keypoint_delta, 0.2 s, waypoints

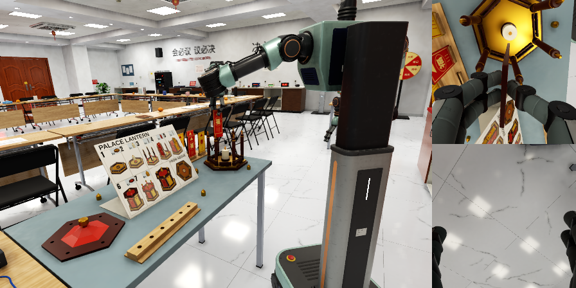R 762 421 1495, 0 100 0, -98 0 -18, 126, tips 0 -75 146, 12 74 147, -12 74 147. L 1 200 1301, -3 100 -8, 69 -4 -72, 0, tips 0 10 145, 12 -7 146, -12 -7 146. Base. Camera 1249, -1 28 96, 100 3 0

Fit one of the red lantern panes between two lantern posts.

R500500500500500500500500500 L546473496510502512511501512t500487494i500511495m500511495 B500500500
